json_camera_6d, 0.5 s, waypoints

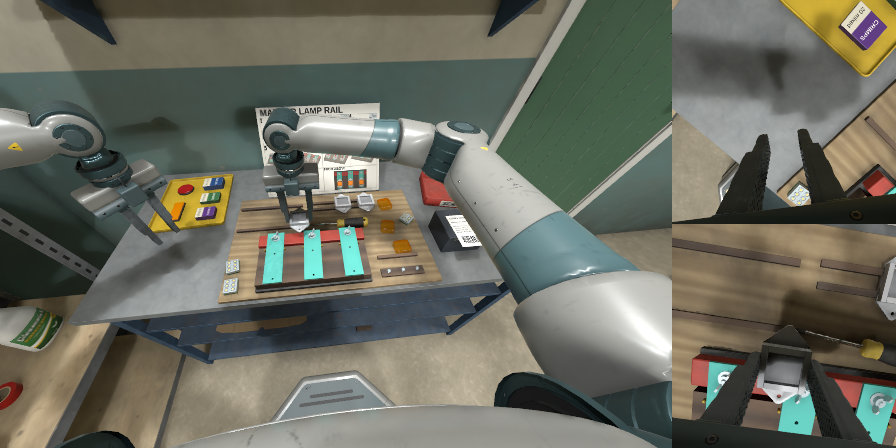R -107 -22 652, 0 64 77, 99 -8 8, 54. L -416 22 545, 0 66 75, 53 -64 56, 33. Base. Camera 575, 0 -66 -76
{"right": {"position": [-0.107, -0.022, 0.652], "rotation": [-0.112, -0.762, 0.638, 0.994, -0.083, 0.075], "gripper": 0.054}, "left": {"position": [-0.416, 0.022, 0.545], "rotation": [-0.849, -0.400, 0.347, 0.529, -0.640, 0.558], "gripper": 0.033}, "base": [0.000, 0.000, 0.000]}

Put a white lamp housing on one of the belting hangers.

{"right": {"position": [-0.157, 0.071, 0.574], "rotation": [-0.113, -0.756, 0.644, 0.994, -0.082, 0.078], "gripper": 0.044}, "left": {"position": [-0.416, 0.022, 0.544], "rotation": [-0.849, -0.400, 0.346, 0.529, -0.640, 0.558], "gripper": 0.033}, "base": [0.000, 0.000, 0.000]}
